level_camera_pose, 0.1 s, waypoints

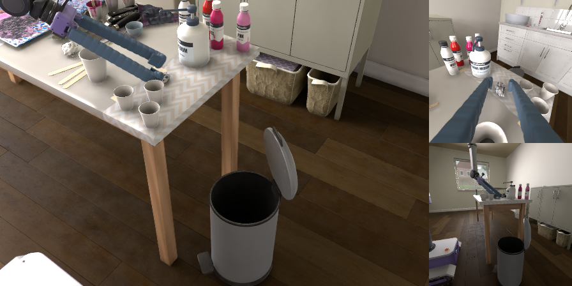R -184 792 1159, 82 57 -1, 0 -1 -100, 66. Camera 1551, -1 69 73, 100 1 0
R454698540582557499500499400066

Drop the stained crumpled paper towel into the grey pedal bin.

R454701539583556501501500400066
